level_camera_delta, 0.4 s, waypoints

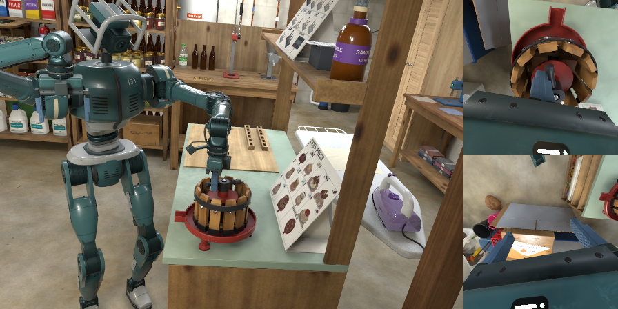R -450 389 1035, 0 100 0, 94 0 34, 110. L -2 599 1068, 0 100 -1, 10 1 99, 0. Base. Camera 798, 4 41 91, 100 -9 0

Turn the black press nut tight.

R500500500 L493500508500500500500 B500500500
